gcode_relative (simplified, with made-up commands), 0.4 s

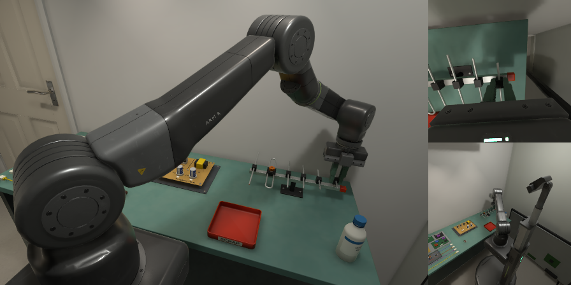R 602 -461 83, -1 0 -100, 0 -100 0, 15. Base. Camera -127 -263 549, 84 26 -47, 30 -95 3

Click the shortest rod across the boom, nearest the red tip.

G91 G1 X0.0 Y0.2 Z-11.5 A0.0 B0.0 C0.0 S0.0
